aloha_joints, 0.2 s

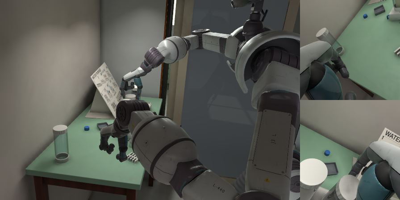R joints 110 67 -101 128 46 -67 77, 627 -252 199, 0 3 -100, 100 -7 0, 31, tips 12 23 152, 24 93 155, 9 56 79. L joints 36 60 -24 129 55 -67 15, 562 251 134, 0 0 -100, -85 53 0, 18, tips 24 -31 133, 25 -86 136, 9 -54 93. Torso joints 496. Base. Camera 316 1028 663, 15 -93 -34, -98 -18 6
[0.631, 1.054, -0.417, 2.251, 0.953, -1.170, 0.259, 0.15, 0.024, -0.031, 0.133, 0.025, -0.086, 0.136, 0.009, -0.054, 0.093, 1.915, 1.173, -1.759, 2.241, 0.807, -1.172, 1.336, 0.26, 0.012, 0.023, 0.152, 0.024, 0.093, 0.155, 0.009, 0.056, 0.079, 0.496, 0.000, 0.000, 0.000]

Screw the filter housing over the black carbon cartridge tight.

[0.631, 1.054, -0.417, 2.251, 0.952, -1.170, 0.260, 0.15, 0.024, -0.031, 0.133, 0.025, -0.085, 0.135, 0.009, -0.054, 0.093, 1.911, 1.189, -1.755, 2.231, 0.834, -1.115, 1.241, 0.15, 0.029, 0.053, 0.146, 0.026, 0.064, 0.148, 0.009, 0.056, 0.078, 0.497, 0.000, 0.000, -0.001]
